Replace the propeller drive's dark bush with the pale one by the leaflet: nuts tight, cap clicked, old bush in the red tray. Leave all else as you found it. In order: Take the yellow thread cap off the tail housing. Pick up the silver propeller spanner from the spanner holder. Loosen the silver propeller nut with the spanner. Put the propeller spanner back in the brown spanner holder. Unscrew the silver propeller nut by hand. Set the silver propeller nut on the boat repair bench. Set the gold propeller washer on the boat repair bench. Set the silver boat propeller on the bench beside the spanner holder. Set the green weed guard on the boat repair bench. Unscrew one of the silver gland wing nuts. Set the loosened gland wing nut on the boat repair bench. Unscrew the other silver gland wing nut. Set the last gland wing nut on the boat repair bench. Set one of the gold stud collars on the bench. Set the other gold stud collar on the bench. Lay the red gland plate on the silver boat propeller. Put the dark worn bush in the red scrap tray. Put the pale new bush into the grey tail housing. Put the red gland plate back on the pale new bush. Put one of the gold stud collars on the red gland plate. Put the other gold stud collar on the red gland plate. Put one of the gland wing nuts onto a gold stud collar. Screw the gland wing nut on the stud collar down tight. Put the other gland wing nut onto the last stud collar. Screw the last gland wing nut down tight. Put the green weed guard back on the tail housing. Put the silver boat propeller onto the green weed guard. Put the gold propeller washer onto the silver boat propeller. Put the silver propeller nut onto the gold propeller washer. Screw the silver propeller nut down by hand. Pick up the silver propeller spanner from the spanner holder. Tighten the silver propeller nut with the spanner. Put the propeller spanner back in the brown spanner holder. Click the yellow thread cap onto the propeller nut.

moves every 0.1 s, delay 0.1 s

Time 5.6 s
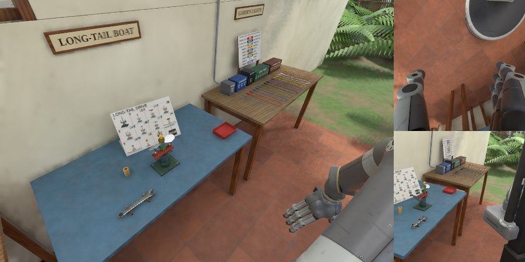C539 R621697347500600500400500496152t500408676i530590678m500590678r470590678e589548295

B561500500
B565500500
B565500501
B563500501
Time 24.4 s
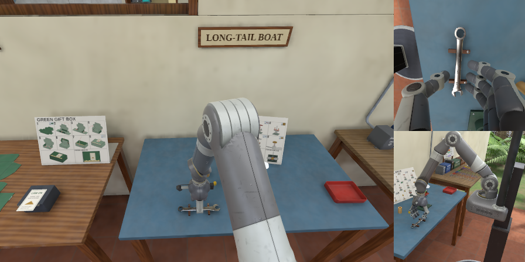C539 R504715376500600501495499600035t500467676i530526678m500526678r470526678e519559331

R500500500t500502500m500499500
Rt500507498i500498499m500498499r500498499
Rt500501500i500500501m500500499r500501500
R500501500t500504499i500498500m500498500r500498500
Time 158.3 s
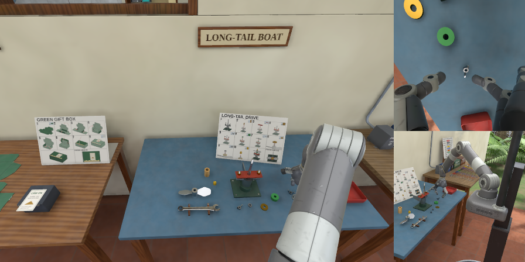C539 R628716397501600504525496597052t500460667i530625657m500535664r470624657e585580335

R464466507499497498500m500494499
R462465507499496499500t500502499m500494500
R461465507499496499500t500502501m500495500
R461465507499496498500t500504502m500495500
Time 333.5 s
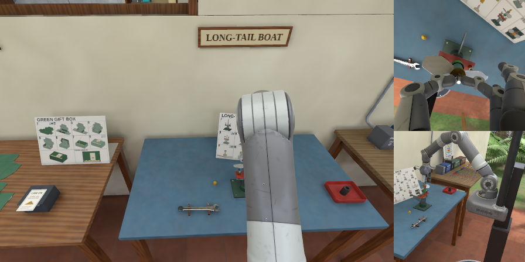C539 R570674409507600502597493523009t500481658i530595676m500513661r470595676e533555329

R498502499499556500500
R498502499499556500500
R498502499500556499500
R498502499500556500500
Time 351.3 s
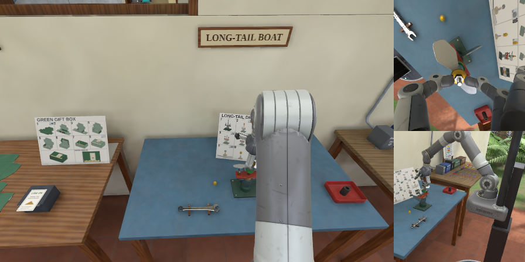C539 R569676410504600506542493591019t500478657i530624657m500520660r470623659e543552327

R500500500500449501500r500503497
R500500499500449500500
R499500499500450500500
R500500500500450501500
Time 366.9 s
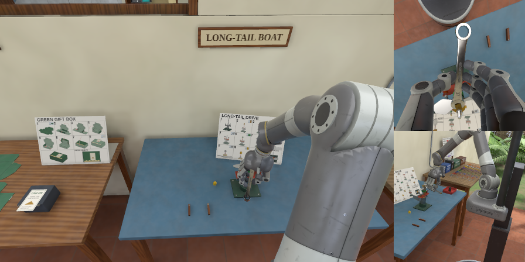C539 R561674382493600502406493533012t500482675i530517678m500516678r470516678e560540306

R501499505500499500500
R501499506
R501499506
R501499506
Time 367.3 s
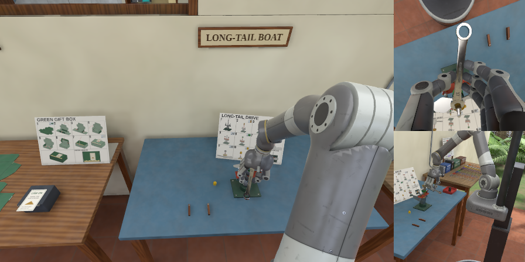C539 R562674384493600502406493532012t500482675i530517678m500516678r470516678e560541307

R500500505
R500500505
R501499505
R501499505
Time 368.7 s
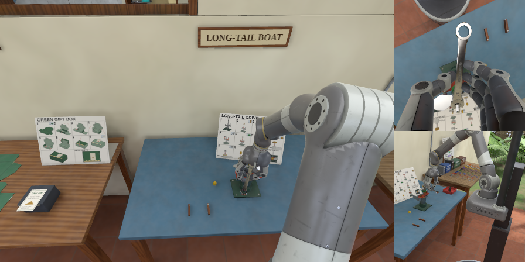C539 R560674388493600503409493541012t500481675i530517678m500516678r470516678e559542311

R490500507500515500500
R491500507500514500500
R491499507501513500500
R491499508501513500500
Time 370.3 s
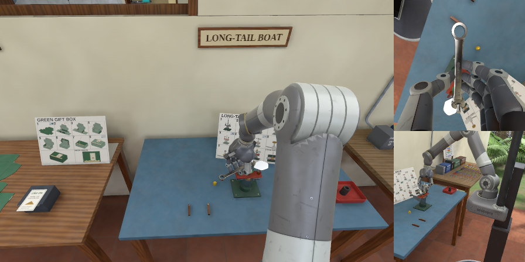C539 R549674398497600505451494587012t500479676i530513677m500514677r470515678e549544317

hold
hold
R498500503501498500500
R500500500501496500500
R502499497501494500500
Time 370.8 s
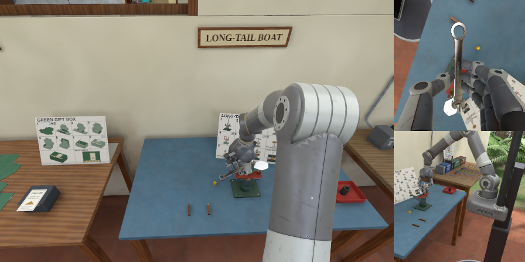C539 R549674398496600505451494587012t500479676i530513676m500514677r470515678e549544317

R503499495501492500500
R501499494501494500500
R497499494i500488495m500488495
R494500492
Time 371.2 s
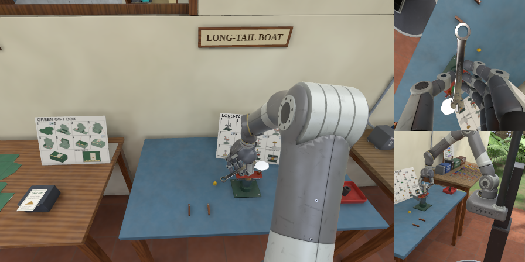C539 R550674396496600506443493582012t500480676i530516677m500515678r470515678e550543314

R492500491
R493496492
R494491494
R493486495499502500500
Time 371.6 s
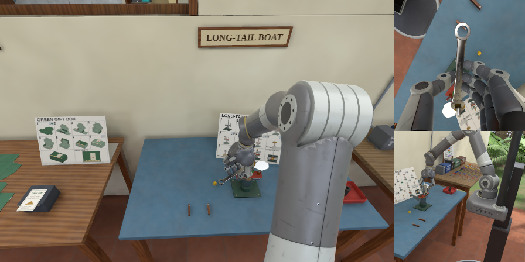C539 R547674392496600506443493581012t500480676i530516677m500515678r470515678e549541312

R490485495499504500500
R481495493499507500500
R472509490498510500500
R467520489498514499500
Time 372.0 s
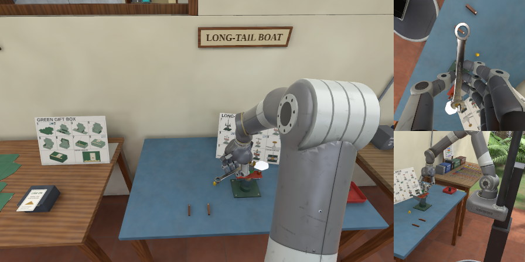C539 R542669390496600506448493585012t500480676i530516677m500515678r470515678e546539308

R466526489498517499500
R467529488498518499500
R468530488499517499500
R467534488499517500500
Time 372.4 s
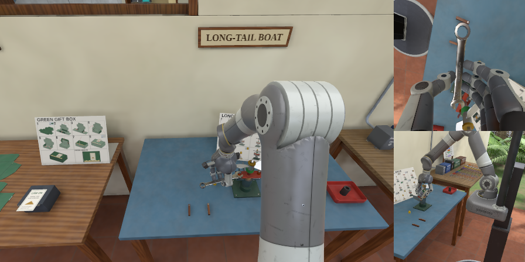C539 R528680384499600503470497595012t500480676i530516677m500515678r470515678e538541313

R466536488499516500500
R468539488499511500500
R471541489500506500500
R476544491
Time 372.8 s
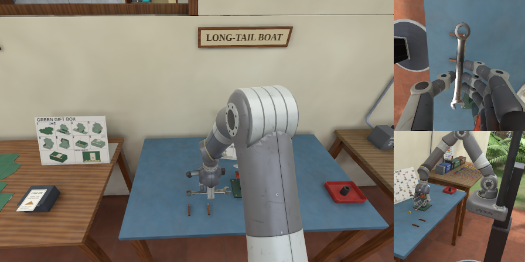C539 R513696379500600501492499600012t500480676i530516677m500515678r470515678e528548321

R480545493
R487541495500500501500
R493535497
R498527499
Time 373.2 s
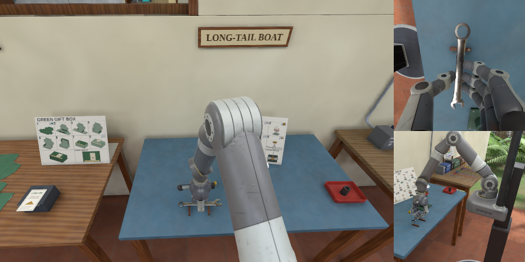C539 R505716376500600500495500600012t500480676i530516677m500515678r470515678e519559331

R499519500
R500512500
R500507500
hold
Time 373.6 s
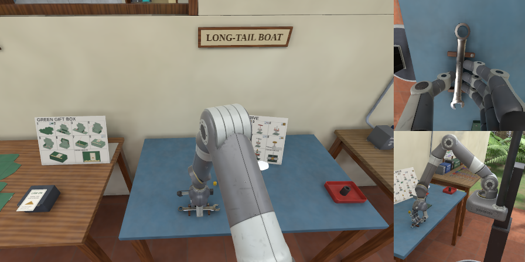C539 R504725375500600501494499600012t500480676i530516677m500515678r470515678e517566336

R500501500
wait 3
Rt500514495i500494498m500494498r500493497
R500500500t500499500i500499500m500499500r500499500
Rt500498500i500501500m500501500r500501500
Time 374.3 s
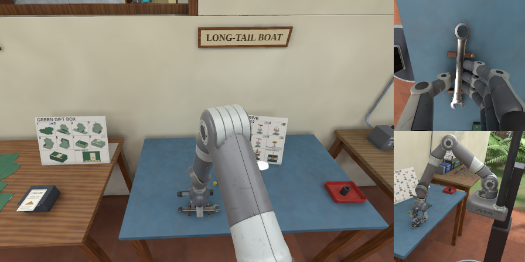C539 R504726376500600501494499600012t500480676i530516677m500516678r470515678e517567336

R500499500t500497500i500503500m500503500r500503500
R500496499t500497500i500504500m500504500r500504500
R500492500t500495500i500506500m500507500r500508500
R501488500t500496499r500506500
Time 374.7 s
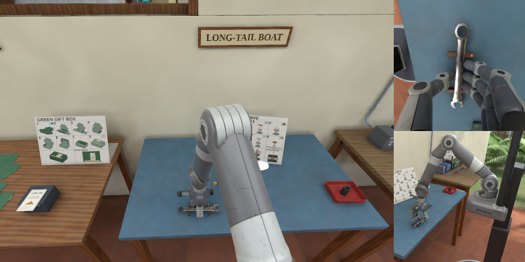C539 R504725375500600501494499600019t500477676i530519677m500519678r470519678e517566336

R501486500
R500488500t500499500
R500492500
R500496501
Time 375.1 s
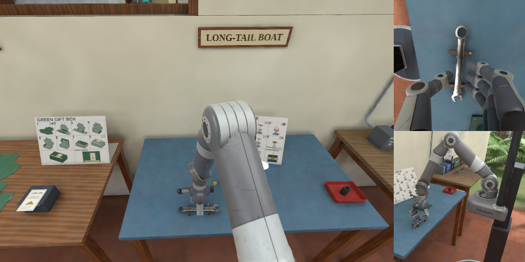C539 R504720375500600501494499600027t500473676i530523678m500524678r470524678e518562333

hold
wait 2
Rt500497501i500506502m500503501r500505502
Rt500482505i500526505m500519505r500523504
Rt500457506i500561502m500543505r500557502
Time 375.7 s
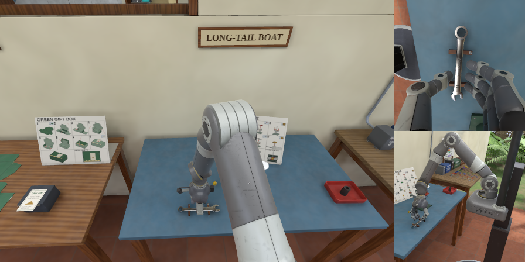C539 R504719376500600501494499600028t500473676i530524678m500524678r470525679e518562333

Rt500441500i500584485m500552501r500580488
Rt500449495i500568481m500549495r500571480
Rt500468493i500537483r500542481
Rt500485495i500516489
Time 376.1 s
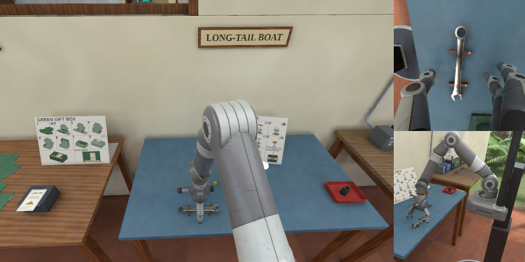C539 R504719376500600501494499600129t500423681i530603672m500575682r470600674e518562333

Rt500493497i500513490r500513490
Rt500496499
R501499501500501500500t500506499m500492500r500508494
R503499504t500511500m500488500
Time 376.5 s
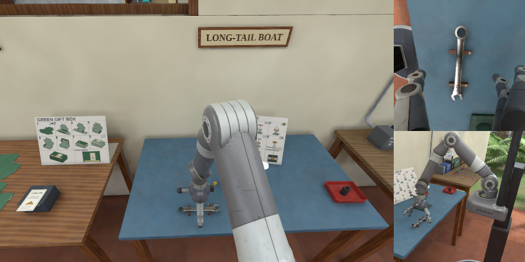C539 R504719376500600501494499600152t500408676i530623658m500590678r470622660e518562333

R506498509500502500500m500489500
R509497515500503500500t500509499m500490499
R512495521500504500500t500508499m500489499
R515494526501506500500t500508500m500489500
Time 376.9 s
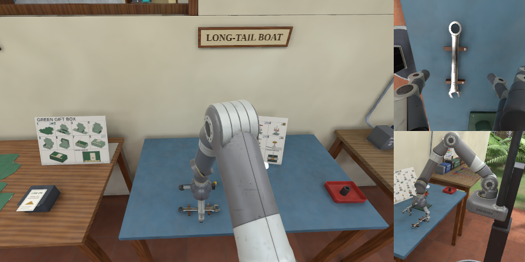C539 R506718380500600501498499600134t500419676i530625657m500576678r470625657e520562334

R517493529501508500500t500507500m500488500
R518493530500509500500t500507500m500487500
R518493530500510500500t500507500m500488500
R518493530501510500500t500508499m500488500
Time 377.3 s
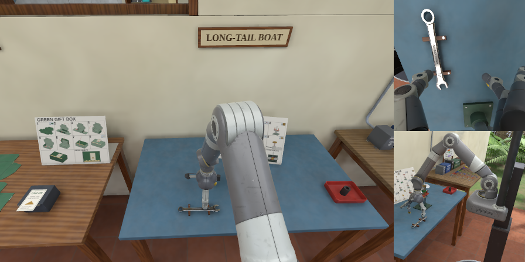C539 R513715392500600501509499600111t500428676i530625657m500562678r470625657e524564336

R517494530501510500500t500508499m500488500
R517495529501509499500t500509500m500488500
R517497528501508499500t500509500m500488500
R515500525501506500500t500510500m500488500
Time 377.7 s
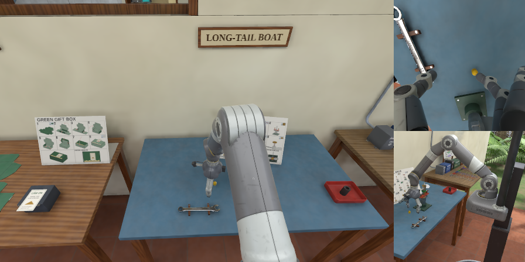C539 R521712405501600502524498597088t500437676i530625657m500548678r470625657e526568340

R512503521501505500500t500510500m500488500
R509507516501504500500t500510500m500488500
R505508510t500511500m500489500
R503507504500501500500t500512500m500495500
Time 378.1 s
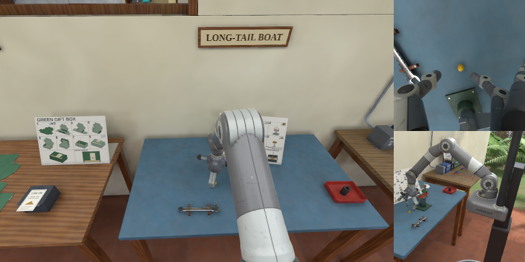C539 R526714415501600503532497595064t500447676i530625657m500534678r470625657e528574344

R501504502t500512500m500495500
Rt500512500
Rt500512500m500498500
Rt500512500
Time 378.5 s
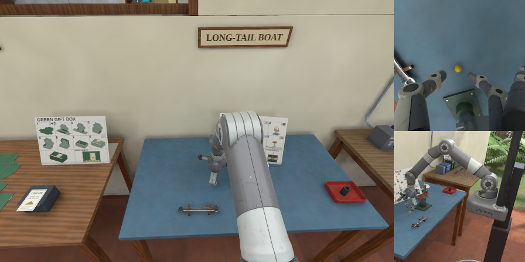C539 R527716416501600502533498594044t500460676i530625657m500527678r470625657e529576345

Rt500506498i500498501m500490497r500499501
Rt500503500i500499500m500499500r500499500
Rt500505499m500493498
Rt500512497i500495504m500487495r500496503
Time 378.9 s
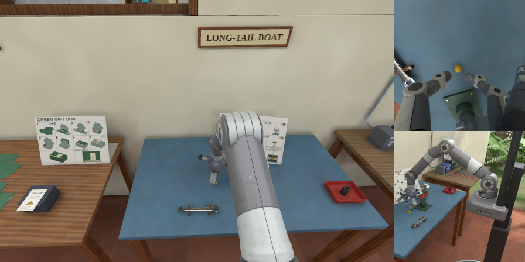C539 R527716416501600502533497594028t500469675i530623658m500521677r470624657e529576345

Rt500501500i500501499m500501500r500503497
R500503499t500499501i500502499m500508502r500503497
R501507499r500507494
R501512499
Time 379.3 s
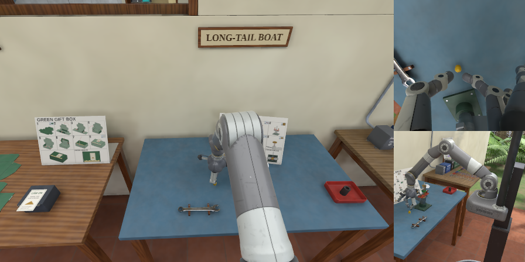C539 R527716416501600503533497594022t500474675i530623658m500519676r470618663e529577345

R500515499
R500516499r500505496
R500514500
R500511500r500502498
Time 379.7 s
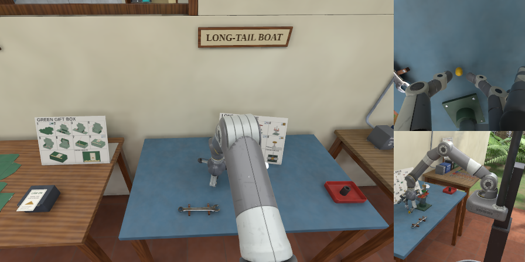C539 R527722416501600502533498595030t500472676i530625657m500526678r470622659e529580347

R500508500
R500505500
hold
hold
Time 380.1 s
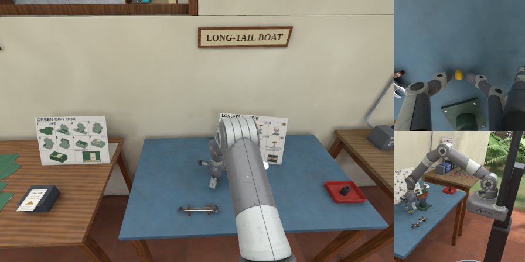C539 R527726416501600502533498594031t500472676i530625657m500526678r470625657e529583349

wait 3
Rt500505500m500496500
hold
hold
Rt500505500m500496500
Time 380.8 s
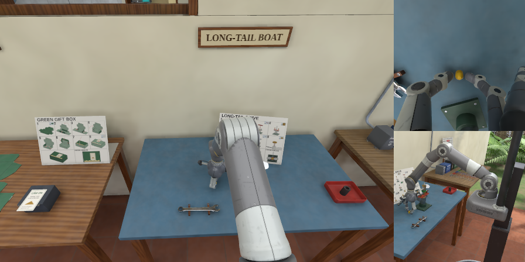C539 R527726416501600502533498595025t500474676i530625657m500523678r470625657e529583349

Rt500505500m500496500
Rt500505500m500496500
Rt500505500m500496500
Rt500505500m500496500
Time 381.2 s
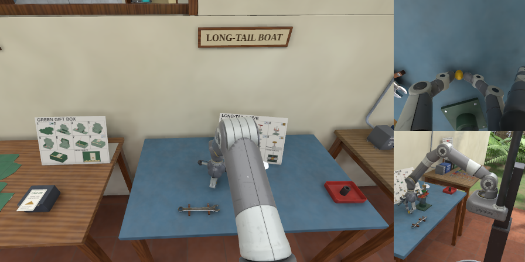C539 R527726416501600502533498594018t500478676i530625657m500519678r470625657e529583349

Rt500502499m500498499
Rt500505498i500498502m500492497r500496503
Rt500509496i500493506m500487494r500493506
Rt500510496i500492507m500485494r500493506
R500500500t500510496i500492507r500492506
R500497500i500492506r500492506
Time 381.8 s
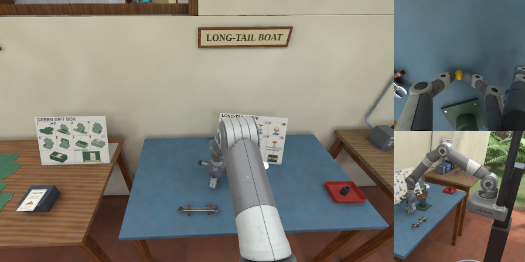C539 R527726416501600502533498594014t500480675i530620661m500517677r470619662e529583349

R500490500i500491506r500492506
R501479500i500493505r500492505
R501467500500498500500i500492505r500492505
R500456500500496500500i500492505r500492505
